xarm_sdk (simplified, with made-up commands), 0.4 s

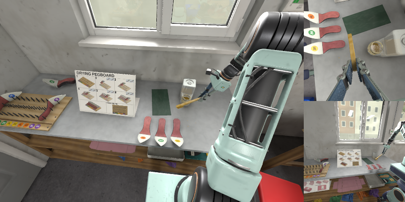R 545 -108 194, 3 35 -93, 100 5 4, 13. Base. Head 6 49. Camera -2 143 757, 66 7 -75, 10 -99 0
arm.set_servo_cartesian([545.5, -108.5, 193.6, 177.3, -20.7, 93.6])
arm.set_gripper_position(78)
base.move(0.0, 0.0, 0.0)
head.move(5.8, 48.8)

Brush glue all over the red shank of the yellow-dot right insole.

arm.set_servo_cartesian([494.8, -118.8, 137.8, 177.6, -38.3, 92.5])
arm.set_gripper_position(55)
base.move(0.0, -0.1, 0.0)
head.move(5.6, 48.7)
